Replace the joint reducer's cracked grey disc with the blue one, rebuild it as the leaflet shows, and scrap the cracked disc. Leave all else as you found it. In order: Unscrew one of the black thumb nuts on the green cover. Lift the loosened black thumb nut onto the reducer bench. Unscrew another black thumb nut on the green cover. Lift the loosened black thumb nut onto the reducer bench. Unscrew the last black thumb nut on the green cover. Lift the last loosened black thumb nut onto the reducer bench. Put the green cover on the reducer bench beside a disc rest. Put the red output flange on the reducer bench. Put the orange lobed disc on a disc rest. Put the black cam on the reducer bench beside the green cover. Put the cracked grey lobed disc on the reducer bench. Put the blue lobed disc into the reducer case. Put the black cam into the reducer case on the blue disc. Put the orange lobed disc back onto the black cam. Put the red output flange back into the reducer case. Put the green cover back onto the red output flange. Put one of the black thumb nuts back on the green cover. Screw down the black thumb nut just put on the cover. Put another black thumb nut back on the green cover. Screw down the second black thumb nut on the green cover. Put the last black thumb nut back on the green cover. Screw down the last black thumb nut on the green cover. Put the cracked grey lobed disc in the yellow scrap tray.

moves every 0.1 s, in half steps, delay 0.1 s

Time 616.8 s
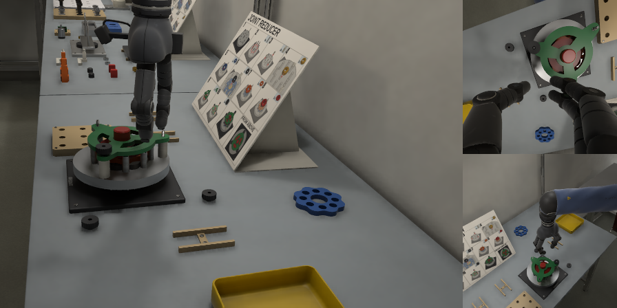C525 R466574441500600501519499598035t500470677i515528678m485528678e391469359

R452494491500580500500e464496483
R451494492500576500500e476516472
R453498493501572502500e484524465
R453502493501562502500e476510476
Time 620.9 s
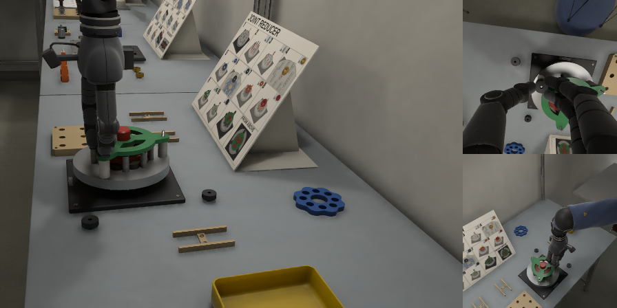C525 R450582437501600500448500586013t500482676i515516677m485518678e378465356

R500498504500406500500e497488511
R498498505500408500500
R498498505502406499500
R498498505502406499500e495490507
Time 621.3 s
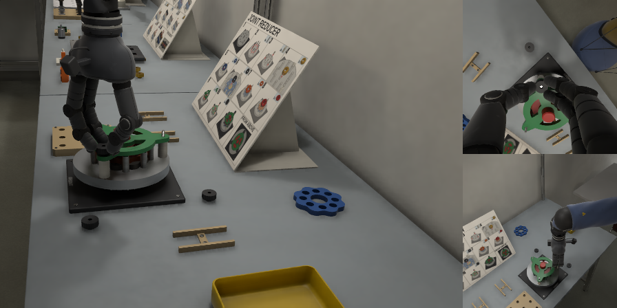C525 R450582437500600501405500530013t500482676i515516677m485518678e377462359

R497498506501406497500
R497498506499406498500
R496498505500406500500
R494500505500408500500e494492510
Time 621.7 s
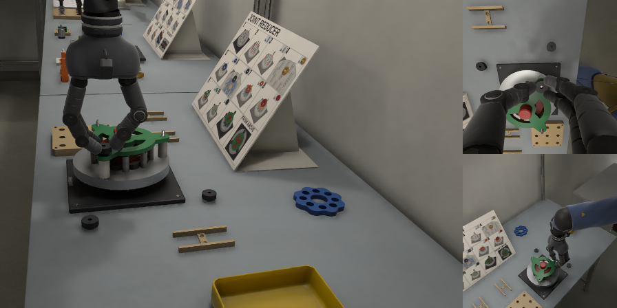C525 R451582438501600500408501460013t500482676i515516677m485518678e375459362

R494498505502410499500e504510491
R493498504502410499500e517528476
R495500503500408500500m500488495e512518485
R493500504500408500500
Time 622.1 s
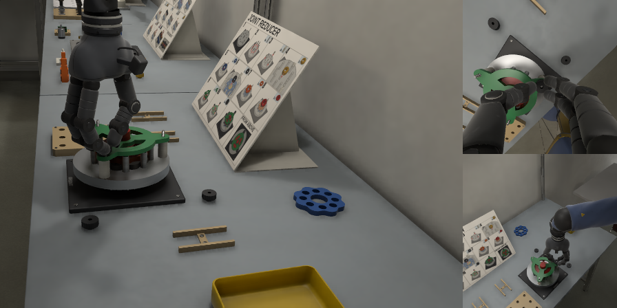C525 R450582438501600501456501410013t500482676i515517677m485518678e376460360

R492500502500406500500
R494500501500406500500
R494500501500408500500e510514488
R493500499500410500500e516524478
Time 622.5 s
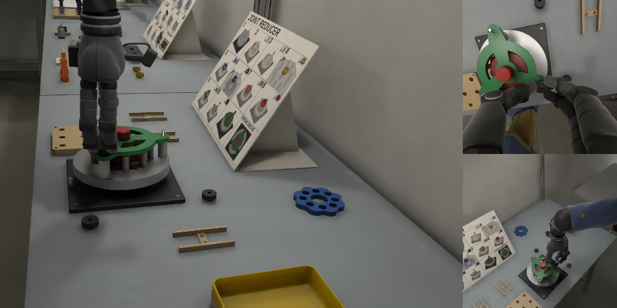C525 R450582439501600500526500403013t500482676i515517677m485518677e376460361

R495500498500410500500
R495500498500408500500
R495500498500412500500t500511496i500493498m500490497
R496500500500444500500t500504499i500497499m500496499e504506495
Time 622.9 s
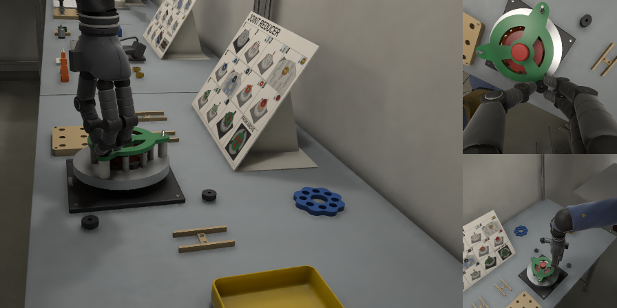C525 R449582438501600501582500442013t500482676i515516677m485518677e375460360

R497500499t500499500i500501500m500501500e512518485
Rt500498500i500502500m500502500e511518487
Rt500497500i500503500m500503500
Rt500497500i500504500m500504500
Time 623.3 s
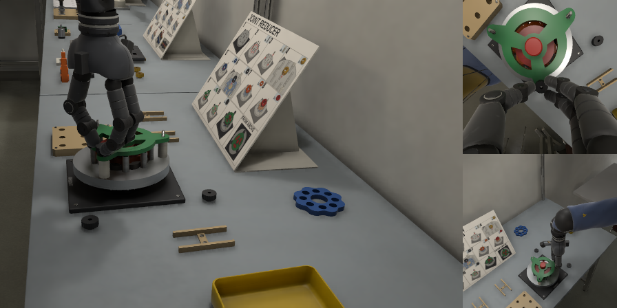C525 R449582438501600501590500457017t500480676i515518677m485520677e376462359

Ri500504500m500504500
Ri500503500m500502500
Rt500498500
R496496502500520500500t500498500i500502500
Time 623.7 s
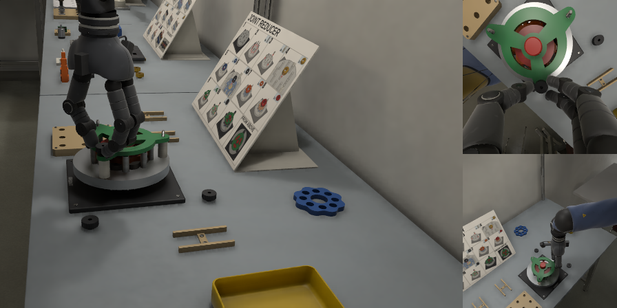C525 R449582438501600501590500456024t500477677i515522677m485524678e376462359

R498496501500556500500
R498498501500584500500i500501501
R498498501500592500500t500499500i500501501
R498498501500594500500
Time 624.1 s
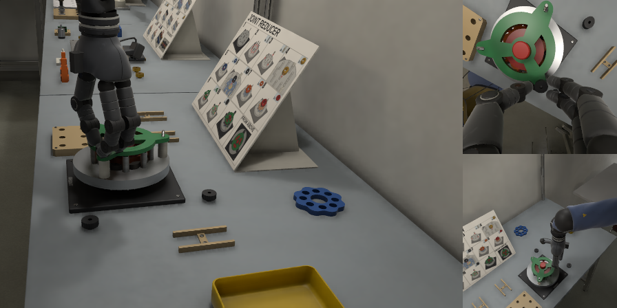C525 R449582438500600501560500420026t500475677i515524678m485524678e378464357

R499496503500594500500
R501496502500594500500
R500498500498594501500
R500498500498596501500
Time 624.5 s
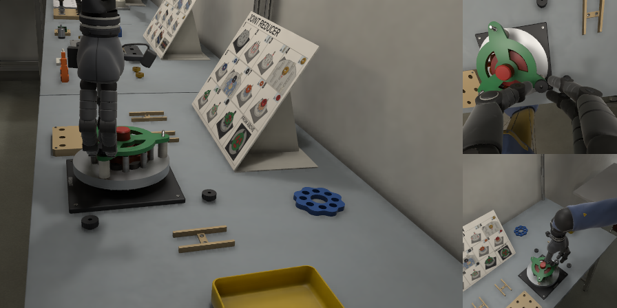C525 R450582438500600501493501400027t500474677i515524678m485524678e380467355

R500498500500594500500
R498496501500594500500
R498496501500594500500e508512494
R499498498500594500500
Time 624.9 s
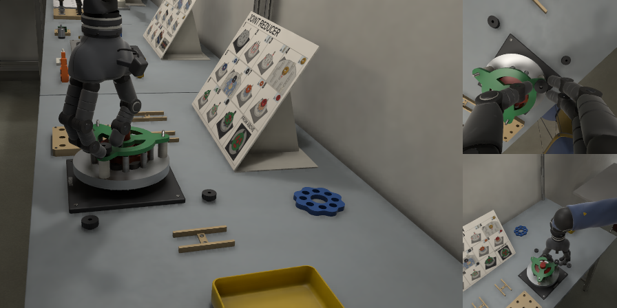C525 R450582438500600501428501430027t500474677i515524678m485524678e382470353

R499498498500594500500
R499498498498592501500
R497498499498594501500
R497496499500594500500
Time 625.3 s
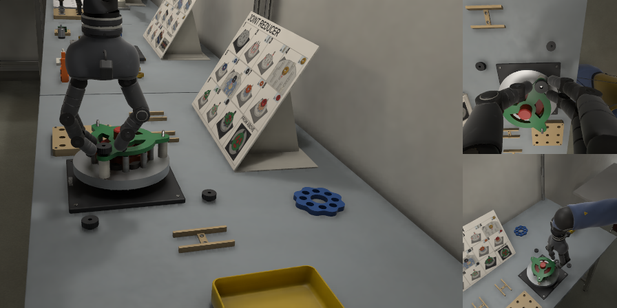C525 R450582438500600501400500495027t500474677i515524678m485524678e384473351

R497496499500594500500
R496498500500594500500
R496498500498594501500
R495498498498594501500e505510493
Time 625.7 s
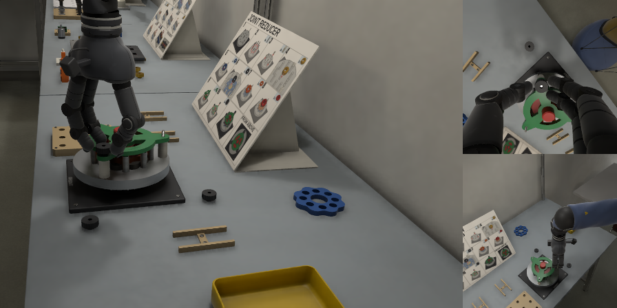C525 R450582437501600501422500562027t500474677i515524678m485524678e385476349

R496496500500594500500
R496496500500592500500
R495496498500594500500
R496498500500592500500e488484506
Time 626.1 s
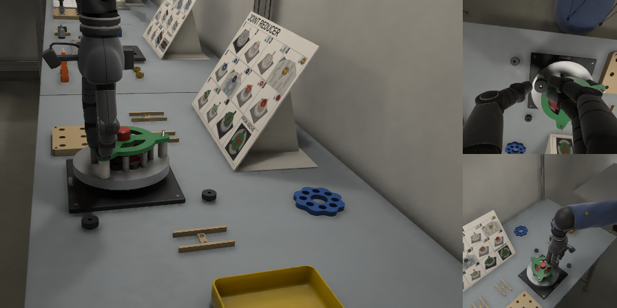C525 R450582437501600501482499598027t500474677i515524678m485524678e386478347

R495498503500590500500e481470515
R493494504500592500500
R496498500500592500500
R497498499500594500500
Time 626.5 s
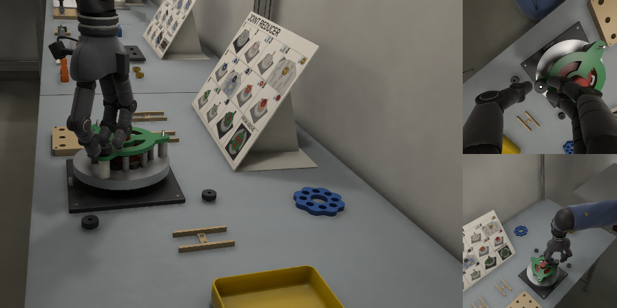C525 R449582438501600500550499586027t500474677i515524678m485524678e384475349

R496498502500594500500
R496496505500594500500t500505500i500494500m500496501e507512492
R496496505500594500500
R497496504500586500500t500505500i500494500m500496500
